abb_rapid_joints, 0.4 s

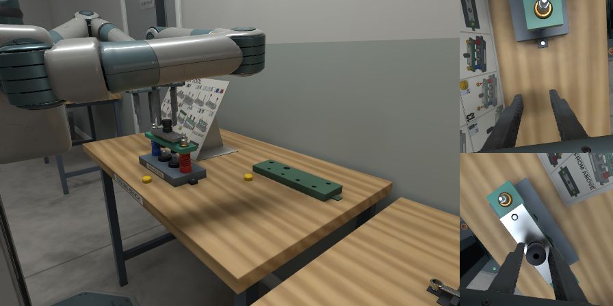R joints 95 17 -82 123 -81 95 -125, 429 -2 177, 0 0 -100, 78 -63 0, 40. L joints 123 48 -125 134 100 -69 -9, 444 239 133, 0 0 -100, -100 -6 0, 45. Torso joints 663. Base. Camera 38 -903 399, 55 77 -33, 81 -59 0
T_ROB_R: MoveAbsJ [95.2,17.0,-81.9,122.6,-81.0,95.4,-124.6], vmax, fine, tool0;
T_ROB_R: g_MoveTo 40.3;
T_ROB_L: MoveAbsJ [123.0,48.0,-125.0,133.7,99.5,-68.6,-9.4], vmax, fine, tool0;
T_ROB_L: g_MoveTo 44.9;
Set_torso [662.7];
Set_base [0.0,0.0,0.0];

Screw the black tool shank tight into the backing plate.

T_ROB_R: MoveAbsJ [94.2,16.9,-81.0,122.5,-81.3,96.5,-151.8], vmax, fine, tool0;
T_ROB_L: MoveAbsJ [122.9,47.9,-125.1,133.7,99.4,-68.5,-9.3], vmax, fine, tool0;
Set_torso [663.7];
